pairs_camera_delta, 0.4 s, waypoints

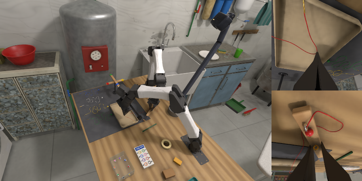R 119 142 1149, -36 90 23, 86 42 -28, 17. L -79 167 1050, -39 51 77, -74 32 -59, 0. Camera 854, 8 -76 -64

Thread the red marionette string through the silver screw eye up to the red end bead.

R: position x=+0 y=+0 z=+0 grip=-10 | L: position x=-36 y=+3 z=-13 rotation rx=+5.1 ry=-8.6 rz=+0.1
